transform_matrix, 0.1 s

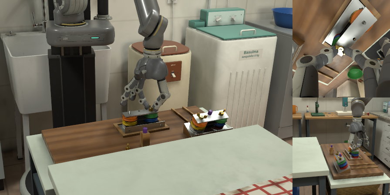R 591 240 905, 0 1 -100, -70 -72 -1, 12, tips 0 -19 176, 30 96 175, 0 16 178, -30 97 175. Camera 1827 -81 1439, -90 22 -37, 23 97 3
matrix: 0.716 -0.698 0.001 0.591 -0.698 -0.716 0.007 0.240 -0.004 -0.005 -1.000 0.905; gripper: 0.012; thumb: 0.000 -0.019 0.176; index: 0.030 0.096 0.175; middle: 0.000 0.016 0.178; ring: -0.030 0.097 0.175

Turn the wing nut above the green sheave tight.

matrix: 0.584 -0.812 0.002 0.591 -0.812 -0.584 0.006 0.239 -0.004 -0.005 -1.000 0.904; gripper: 0.000; thumb: 0.000 -0.017 0.175; index: 0.030 0.103 0.171; middle: 0.000 0.012 0.177; ring: -0.030 0.104 0.171
